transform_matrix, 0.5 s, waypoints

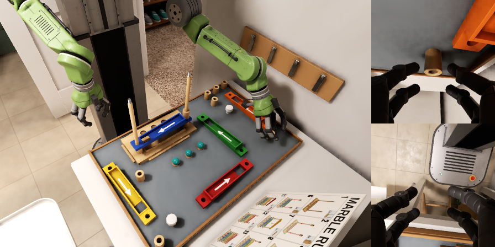R 134 -189 817, -9 -2 -100, -16 99 0, 44, tips 18 -30 147, 18 30 147, -18 30 147, -18 -30 147. L 574 296 811, 63 11 -77, -17 99 0, 40, tips 18 28 147, 18 -28 147, -18 -28 146, -18 28 146. Base. Camera 751 -304 1446, -48 44 -76, 62 78 6
right matrix: -0.983 -0.161 -0.093 0.134 -0.160 0.987 -0.017 -0.189 0.094 -0.001 -0.996 0.817; gripper: 0.044; thumb: 0.018 -0.030 0.147; index: 0.018 0.030 0.147; middle: -0.018 0.030 0.147; ring: -0.018 -0.030 0.147
left matrix: -0.758 -0.172 0.630 0.574 -0.130 0.985 0.113 0.296 -0.640 0.003 -0.769 0.811; gripper: 0.040; thumb: 0.018 0.028 0.147; index: 0.018 -0.028 0.147; middle: -0.018 -0.028 0.146; ring: -0.018 0.028 0.146
base: 0.000 0.000 0.000

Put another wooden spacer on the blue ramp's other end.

right matrix: -0.983 -0.161 -0.092 0.134 -0.160 0.987 -0.016 -0.189 0.094 -0.001 -0.996 0.817
left matrix: -0.757 -0.173 0.631 0.573 -0.131 0.985 0.113 0.296 -0.641 0.003 -0.768 0.811; gripper: 0.022; thumb: 0.018 0.018 0.147; index: 0.018 -0.017 0.147; middle: -0.018 -0.018 0.146; ring: -0.018 0.018 0.146
